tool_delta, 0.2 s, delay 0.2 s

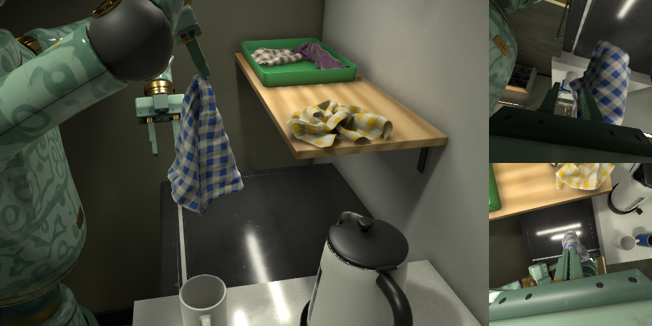R -81 221 767, 33 94 8, 20 1 -98, 2. L -179 413 814, 15 71 -69, 98 -1 21, 39. Base. Camera 679, -1 48 87, 100 1 0

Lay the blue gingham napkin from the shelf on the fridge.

R500500500500500500501 L494501513 B500500500
